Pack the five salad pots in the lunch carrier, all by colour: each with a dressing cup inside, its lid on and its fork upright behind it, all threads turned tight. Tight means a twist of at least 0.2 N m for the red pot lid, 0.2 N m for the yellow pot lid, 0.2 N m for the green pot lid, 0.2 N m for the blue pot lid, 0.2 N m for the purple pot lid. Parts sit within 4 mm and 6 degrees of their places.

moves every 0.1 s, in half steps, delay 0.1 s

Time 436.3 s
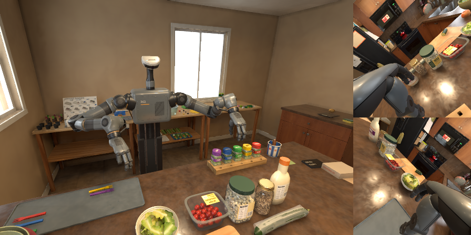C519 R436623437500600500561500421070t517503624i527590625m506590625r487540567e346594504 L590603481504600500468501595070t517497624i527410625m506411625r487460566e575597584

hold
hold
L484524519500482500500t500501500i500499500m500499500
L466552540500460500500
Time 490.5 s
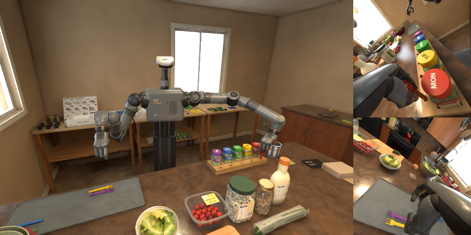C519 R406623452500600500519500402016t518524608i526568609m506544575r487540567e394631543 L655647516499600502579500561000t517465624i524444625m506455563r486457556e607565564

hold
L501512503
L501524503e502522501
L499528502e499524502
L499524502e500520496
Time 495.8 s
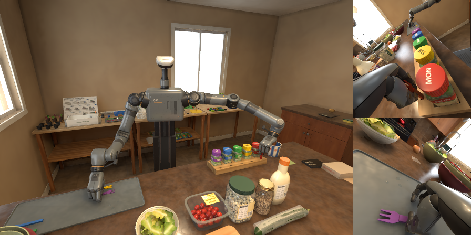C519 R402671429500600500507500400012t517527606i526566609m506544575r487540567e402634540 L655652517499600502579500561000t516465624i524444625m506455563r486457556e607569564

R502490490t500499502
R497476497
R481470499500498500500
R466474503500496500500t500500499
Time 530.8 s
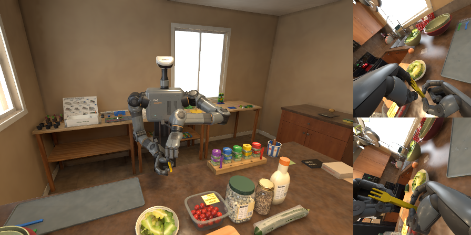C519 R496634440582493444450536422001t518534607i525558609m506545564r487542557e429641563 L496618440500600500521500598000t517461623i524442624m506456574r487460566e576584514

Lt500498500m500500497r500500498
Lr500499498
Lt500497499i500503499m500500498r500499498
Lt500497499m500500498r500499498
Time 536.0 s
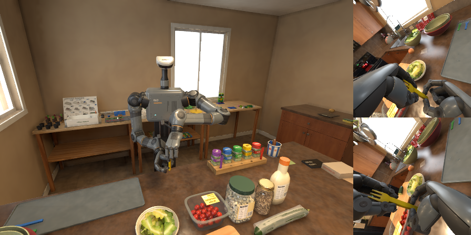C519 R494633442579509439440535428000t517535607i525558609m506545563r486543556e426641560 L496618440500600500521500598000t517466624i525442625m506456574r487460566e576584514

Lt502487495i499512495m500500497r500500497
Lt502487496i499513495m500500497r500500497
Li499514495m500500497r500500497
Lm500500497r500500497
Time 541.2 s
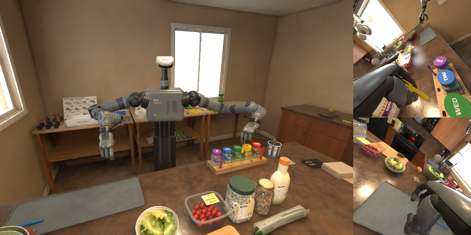C519 R414624451500600501525501403017t517523608i526569609m506543575r487540566e356587548 L619623500495599491573510567000t516464623i524442624m506455564r486457556e601593595

L578554536501510503500
L550564525502508501500
L523568512
L506556502
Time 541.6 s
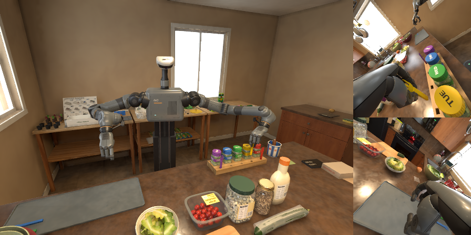C519 R414624451500600500525500403017t517523608i526569609m506543575r487540566e356587548 L633633507493599491578511562000t516464623i524442624m506455564r486457556e602593591

L500530500
hold
hold
hold
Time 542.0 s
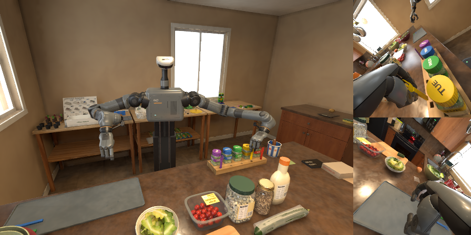C519 R414624451500600501525501403017t517523608i526569609m506543575r487540566e356587548 L634641508494599492578510562000t516464623i524442624m506455564r486457556e601596590

L503502503503500497500
L508506507507502494500
L509510510507504492500
L508512507505502493500
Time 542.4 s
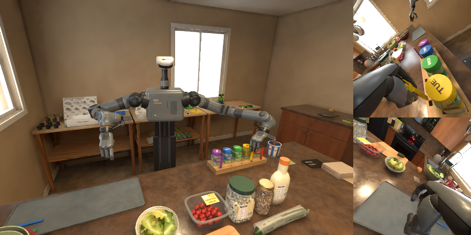C519 R414624451500600501525501403017t517523608i526569609m506543575r487540566e356587548 L635642509496600495579506561000t516464623i524442624m506455564r486457556e601595590

L506510502t505486495
L501508498
L498508495
L498510495
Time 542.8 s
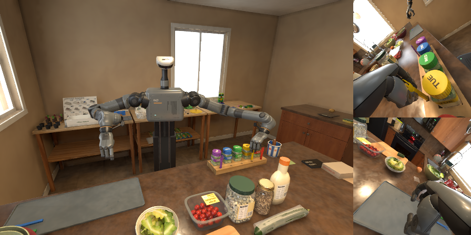C519 R414624451500600501525501403017t517523608i526569609m506543575r487540566e356587548 L636644509498600496579504561000t517464623i524442624m506455564r486457556e601595590

L499512497
L498510499
L500506500
L500502500
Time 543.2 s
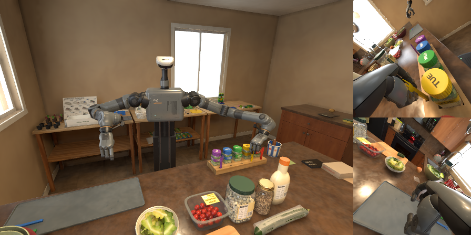C519 R414624451500600501525501403017t517523608i526569609m506543575r487540566e356587548 L636646509499600496579503561000t517464623i524442624m506455564r486457556e601596589

hold
hold
L499512502
L499524502
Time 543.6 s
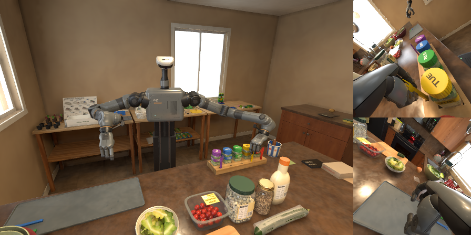C519 R414624451500600501525501403017t517523608i526569609m506543575r487540566e356587548 L636646509499600496579503561000t517464623i524442624m506455564r486457556e601596589

L500528500
L500522500
L500512500
hold
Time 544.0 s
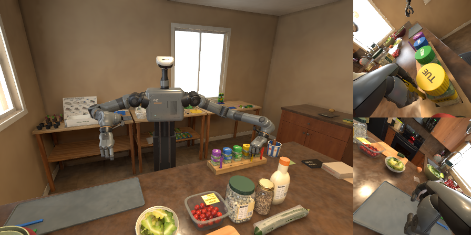C519 R414624451500600501525501403017t517523608i526569609m506543575r487540566e356587548 L636652509498600496579504561000t517464623i524442624m506455564r486457556e600598588

hold
hold
Lt502491497i499508497
Lt500499500i500501500
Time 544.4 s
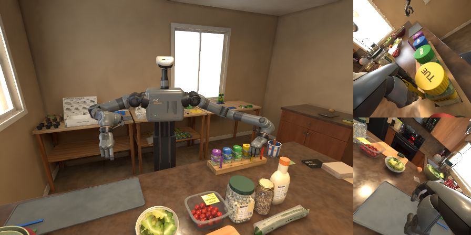C519 R414624451500600501525501403017t517523608i526569609m506543575r487540566e356587548 L636652509499600496579504561000t517464623i524442624m506455564r486457556e600598588

Lt500501500i500499500
Lt500502500i500499500
Li500498500
Lt500502500i500498500
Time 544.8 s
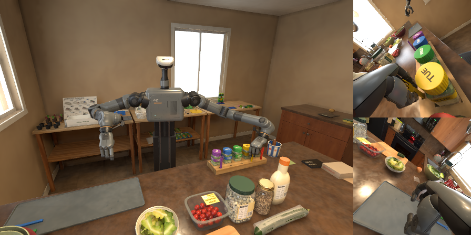C519 R414624451500600501525501403017t517523608i526569609m506543575r487540566e356587548 L636652509499600496579503561002t517466624i525440625m506455564r486457556e600598588

Lt501508500i501492500m500501503r500501503
Lt500510500i501491500m500501507r500501505
Li501493500m500501507r500501505
Lm500500506r500501505
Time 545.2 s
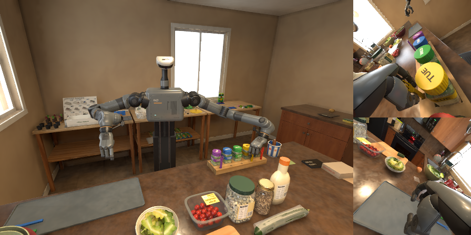C519 R414624451500600501525501403017t517523608i526569609m506543575r487540566e356587548 L636652509499600496579503561011t517472624i525434625m506456567r487458559e600598588

Lm500500505r500501505
Lr500501505
L500494500
L500480500
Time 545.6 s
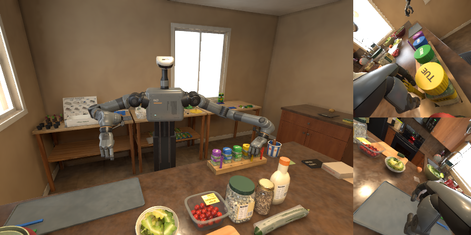C519 R414624451500600501525501403017t517523608i526569609m506543575r487540566e356587548 L636652509499600496579503561016t517476623i526431625m506457574r487459565e600598588

L500462500
L499440502e509474510
L497428501
L494432498502498501500
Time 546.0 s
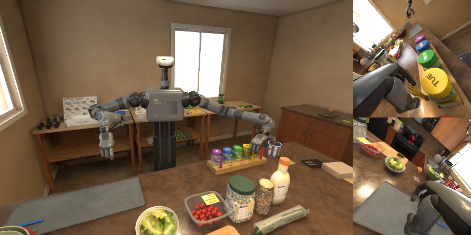C519 R414624451500600501525501403017t517523608i526569609m506543575r487540566e356587548 L636644509499600496579503561016t517477623i526431625m506457574r487460567e601595590

L490444492502482501500
L482454486503452499500
L473464482503424499500
L463472479502406501500
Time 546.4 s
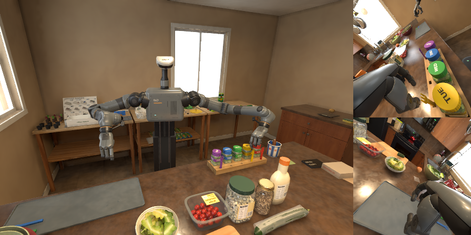C519 R414624451500600501525501403017t517523608i526569609m506543575r487540566e356587548 L633632507500600497568502573016t517477623i526431625m506457574r487460567e601592595

L459478474502398501500
L455482468502400501500e476514542
L453486466501406503500e474552507
R501502498 L456486465499416502500e481556484
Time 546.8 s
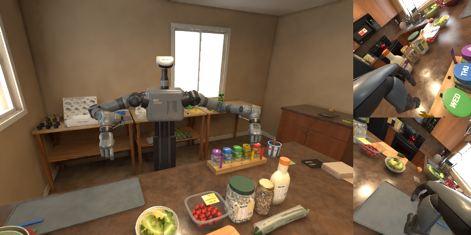C519 R414624452500600500525500403017t517523608i526569609m506543575r487540566e356587548 L625627502501600500504500600016t517477623i526431625m506457574r487460567e596593608

L463486470499432502500
L477490482500460500500
hold
hold
